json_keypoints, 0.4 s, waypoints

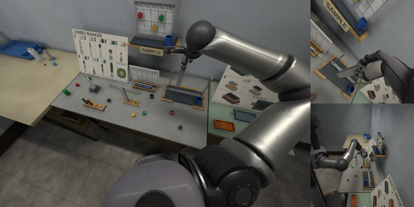R 473 -224 1089, 0 1 -100, 88 -47 0, 12, tips 13 27 105, 20 51 106, 6 52 105, -8 35 49. Base. Head -12 59. Camera 117 -16 1409, 51 -10 -86, -20 -98 0
{"arm": {"points": [472.3, -224.3, 1208.8, 458.4, -216.0, 1088.9, 486.9, -231.1, 1088.8], "thumb": [12.9, 26.6, 104.6], "index": [19.7, 51.4, 105.6], "middle": [5.5, 51.6, 105.3], "ring": [-8.1, 35.2, 48.8]}, "base": [0.0, 0.0, 0.000], "head": [-0.206, 1.028]}

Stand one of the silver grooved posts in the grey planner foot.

{"arm": {"points": [454.8, -385.8, 1269.3, 446.0, -380.9, 1149.3, 463.7, -390.2, 1149.3], "thumb": [13.6, 33.0, 103.0], "index": [19.1, 47.2, 104.5], "middle": [5.3, 48.4, 104.1], "ring": [-8.1, 34.7, 49.1]}, "base": [0.0, 0.1, 0.000]}
